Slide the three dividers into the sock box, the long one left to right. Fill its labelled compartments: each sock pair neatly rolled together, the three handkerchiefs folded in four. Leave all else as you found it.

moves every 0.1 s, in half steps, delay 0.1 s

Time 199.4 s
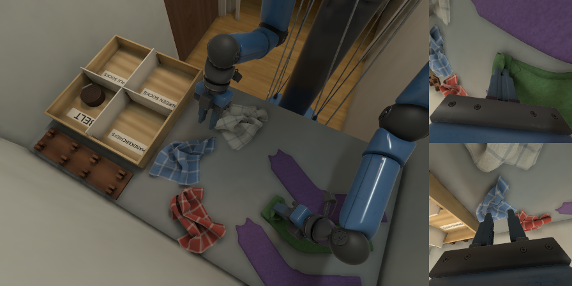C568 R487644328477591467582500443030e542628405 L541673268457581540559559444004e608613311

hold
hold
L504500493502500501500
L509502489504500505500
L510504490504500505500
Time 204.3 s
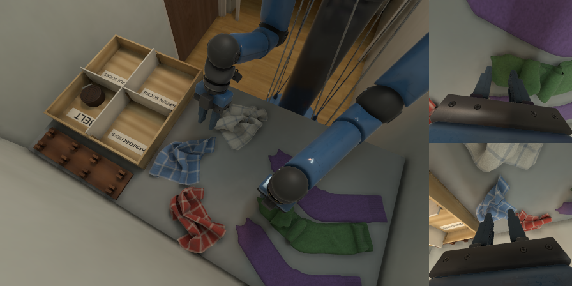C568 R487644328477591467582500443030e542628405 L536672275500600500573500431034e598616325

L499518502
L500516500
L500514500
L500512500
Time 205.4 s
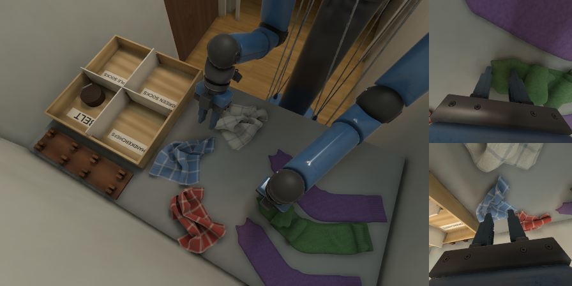C568 R487644328477591467582500443030e542628405 L536677275500600500573500431034e598615325

hold
L503506499500500500492
R500500500500498500500 L504506498
L505506496502500501490
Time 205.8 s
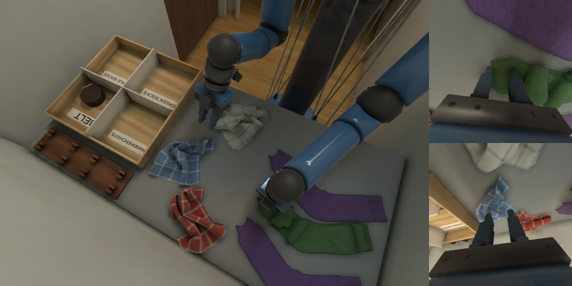C568 R487644328477591466583500444030e542628405 L536677275500600499573499431034e598616325

L507506495
L508506493
L507506495501500498490
L507506495501500498490
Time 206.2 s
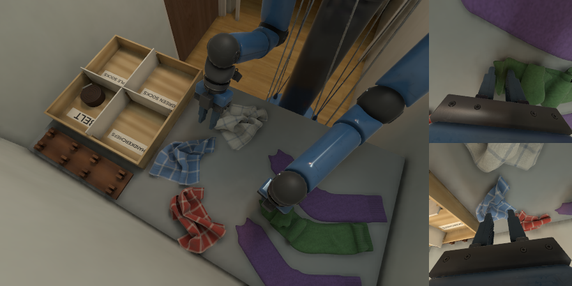C568 R487644328477591466583500444030e542628405 L537677273500600500573500431016e598615324

R498500499 L508506493500500500492
L510506494500500500493
hold
hold
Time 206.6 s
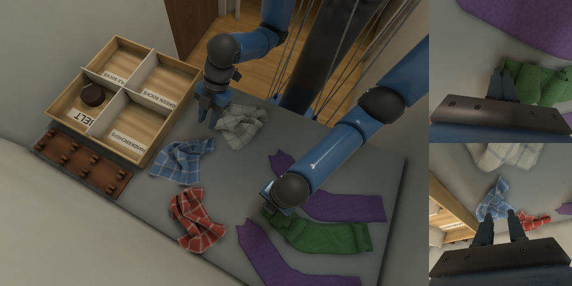C568 R487644328477591466583500444030e542628405 L538677272500600500573500431005e599616324

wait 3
L498502503
L495498509
L491498511
L490496510
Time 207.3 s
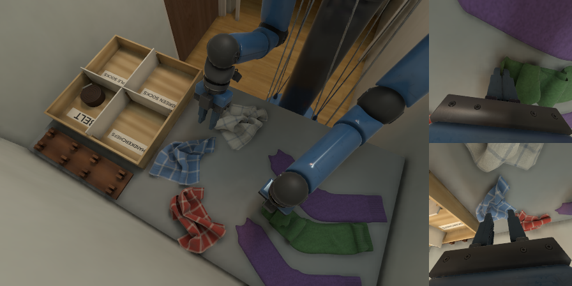C568 R487644328477591466583500444030e542628405 L537677274500600500572500431005e598616325

L490496510
L490498510
L487498511
L487498511
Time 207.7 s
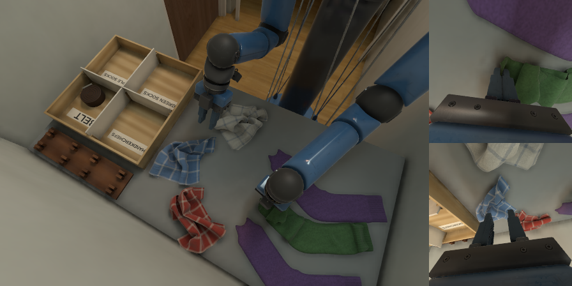C568 R487644328477591466583500444030e542628405 L534677276500600500573500431005e597615325

L489498512
L488498514
L486498513
L486500513
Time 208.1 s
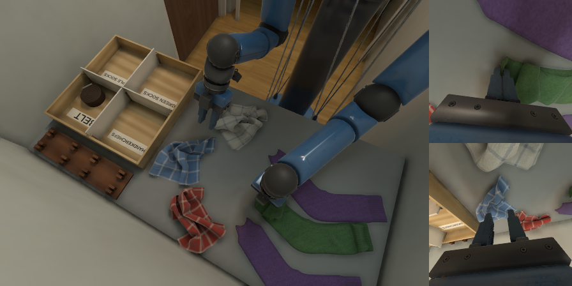C568 R487644328477591466583500444030e542628405 L531676279500600500573499431005e596615326

hold
hold
hold
hold
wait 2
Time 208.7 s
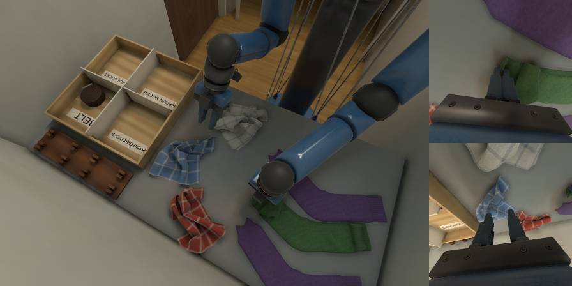C568 R487644328477591466583500444030e542628405 L531676280500600500573500431005e595615326

hold
L503490499504500505500
L504480498508500509500
L506476494508500509500
L506478494509500508500
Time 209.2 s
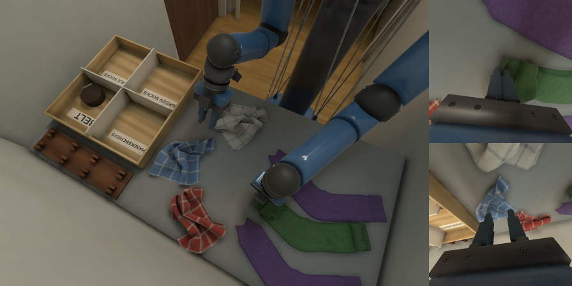C568 R487644328477591466583500444030e542628405 L531673279495600504572506431005e597616326

L506482494509500508500
L506484494508500509500
L508486493510500510500
L509486492513500514500
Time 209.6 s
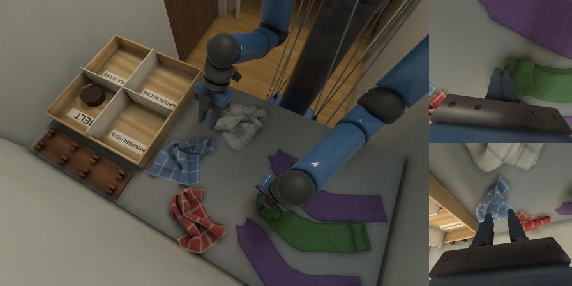C568 R487644328477591466583500444030e542628405 L533669278488599511572516432005e599616324

L511486488514500515500
L514486487514500512500
L514488487514500512500
L515490486513500514500
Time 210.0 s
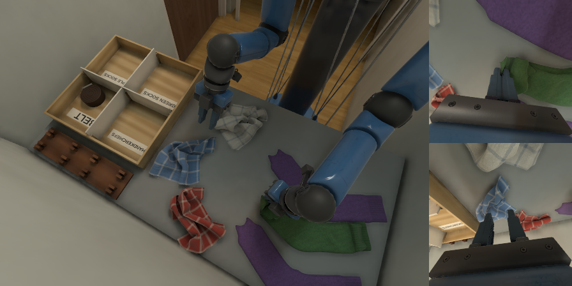C568 R487644328477591466583500444030e542628405 L536666275478595522569531435005e603616321

L515492486513500514500
L515494486514500515500
L515496486514500515500
L516500484514500515500
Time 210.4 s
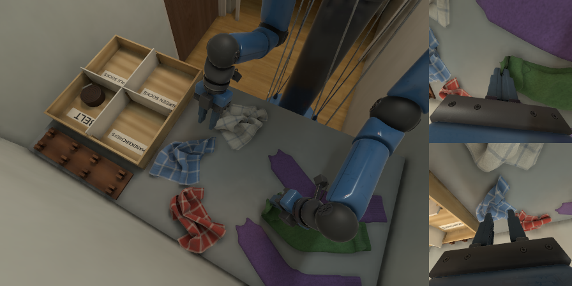C568 R487644328477591466583500444030e542628405 L539665272467589531565545439005e606616317

L516504484514500515500
L516504484514500515500
L519508483514500515500
L519512483514500515500
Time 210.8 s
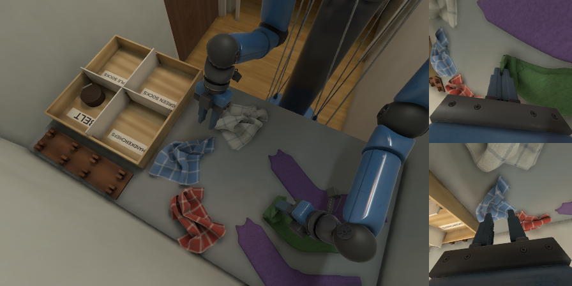C568 R487644328477591466583500444030e542628405 L543666268457581541558559444005e609614312

L519514483516500516500
L517514482514500515500
L511508488
L504502498
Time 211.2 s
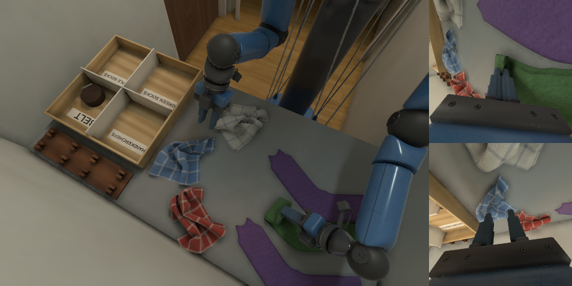C568 R487644328477591466583500444030e542628405 L546669265450572548552570451005e611611306

L502500501500500500500
hold
hold
L505504496
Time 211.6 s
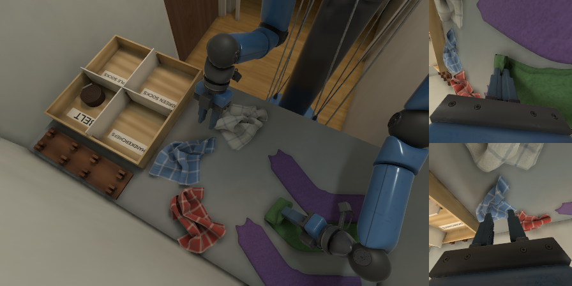C568 R487644328477591466583500444030e542628405 L546669265450572548552570451005e611611306

L509510492
L509508492
L506506494500500500504
L503502495
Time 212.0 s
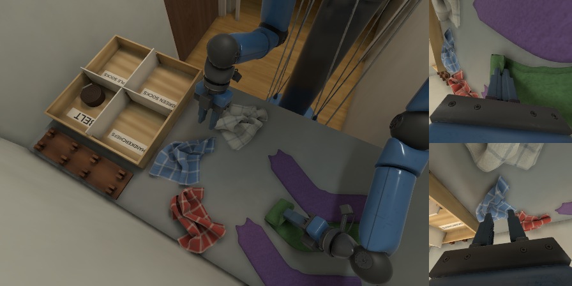C568 R487644328477591466583500444030e542628405 L548671263450572548552570451005e611610305

L502502497500500500511
hold
L503500499498500499516
L504498498
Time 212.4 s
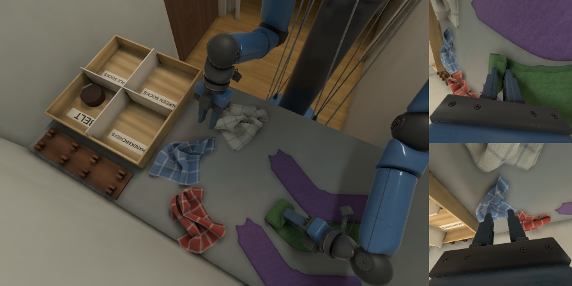C568 R487644328477591466583500444030e542628405 L548671262450572548552569450021e611610305

L505498496497498498505
L507498492498498496500
L508498493498500496500
L510496490496502495500
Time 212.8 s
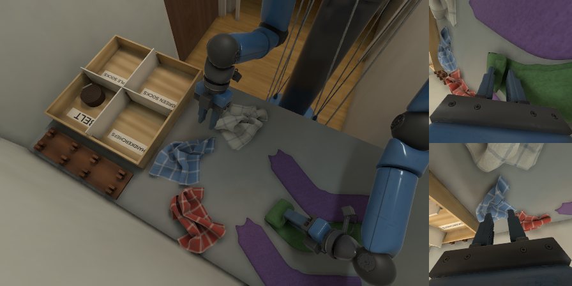C568 R487644328477591466583500444030e542628405 L550671261451574546554567449026e611610305

L513498489494500494500
L514498487492500493500
L514500487492500493503
L512498486494500494500
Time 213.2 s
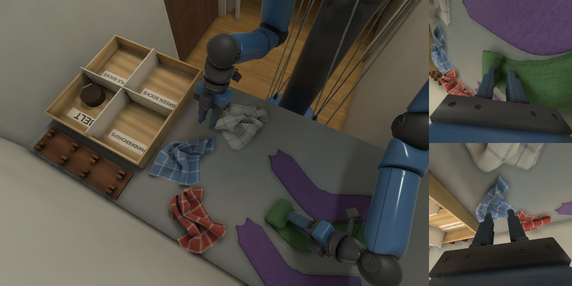C568 R487644328477591466583500444030e542628405 L553671258455579542557562446026e612611305

L512498491495500493505
L509494492492500491500
L506490494488500489507
L505480496487500486500
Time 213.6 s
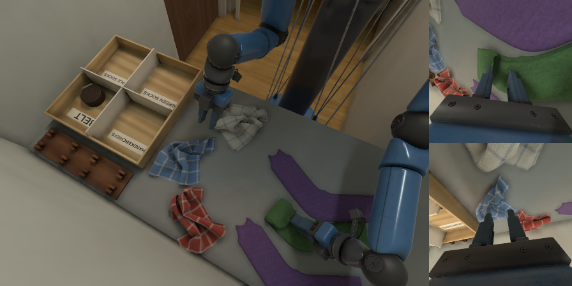C568 R487644328477591466583500444030e542628405 L555670256460584537561554442034e612612306

L506472497487500486500
L506466494487500486500
L505468496489500487500
L503480499
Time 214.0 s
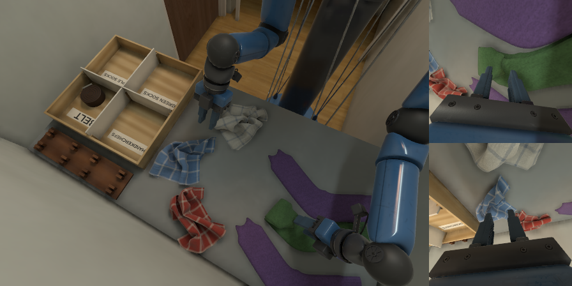C568 R487644328477591466583500444030e542628405 L556663255470591529566542438034e611613309

L500494500498500499503
hold
hold
hold
